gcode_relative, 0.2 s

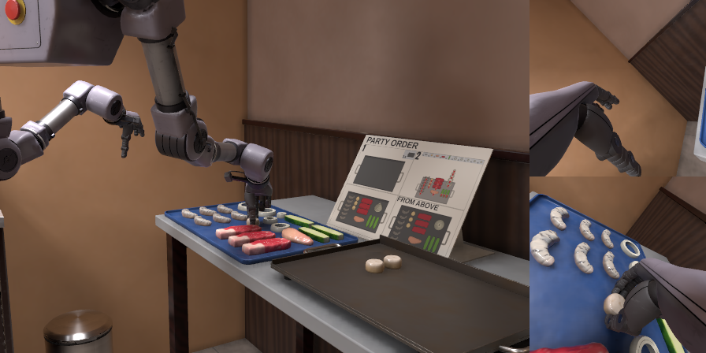R 603 -130 869, 0 0 -100, 89 46 0, 33, tips 15 21 124, 22 69 126, 5 70 125, -11 40 66, -27 37 59. L 513 236 1088, 39 28 -88, -86 -23 -45, 96, tips 15 12 123, 26 -105 124, 5 -106 125, -16 -106 122, -40 -102 103. Base. Camera -703 -823 1261, 88 44 -17, 45 -89 0

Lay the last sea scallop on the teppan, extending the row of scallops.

T1 G91 G1 X0.0 Y0.0 Z0.0 A0.0 B0.0 C0.0 S17.1
T1 M100 (thumb) -0.1 3.2 -0.7
T1 M100 (index) -0.1 -0.4 -0.8
T1 M100 (middle) 0.0 -1.9 -0.4
T1 M100 (ring) 0.1 -0.3 -3.5
T1 M100 (little) 0.3 0.1 -1.6
